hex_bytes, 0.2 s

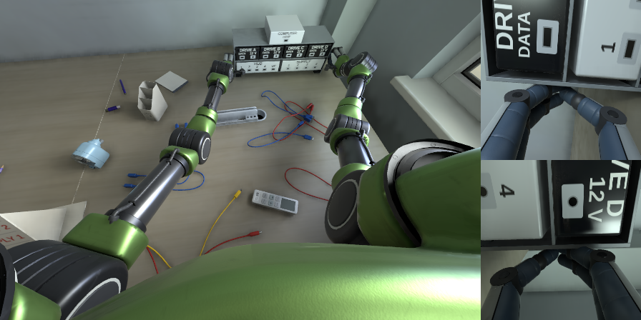R 455 463 859, -18 0 98, -6 -100 -1, 0, tips 0 -12 144, 12 -4 143, -12 3 146. L -51 469 823, 10 1 100, -1 100 -1, 0, tips 0 7 144, 12 0 145, -12 -3 146. Base. Head -12 62. Camera 1306, 0 88 47, 100 0 0

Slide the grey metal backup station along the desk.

8037D682D8137FA7FCFBA80080080080081F80780081A8067EA83481E800800800FF48008008008008008008008008009097E27F7800800
